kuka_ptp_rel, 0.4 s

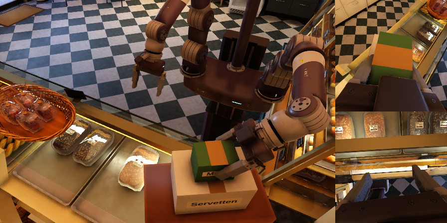R joints 14 -6 4 126 4 37 156, 387 -260 125, 33 -4 -94, 11 -99 8, 94. L joints 6 43 -11 64 -133 -66 103, 645 100 228, 40 -63 -67, -85 -53 -1, 73. Torso joints 980. Camera 988 123 724, -63 -30 -72, -45 89 2

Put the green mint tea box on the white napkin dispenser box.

L: PTP_REL {A1 -0.01, A2 -0.21, A3 0.05, A4 0.27, A5 -0.05, A6 0.02, A7 -0.01}
L: GRIP(93.7)
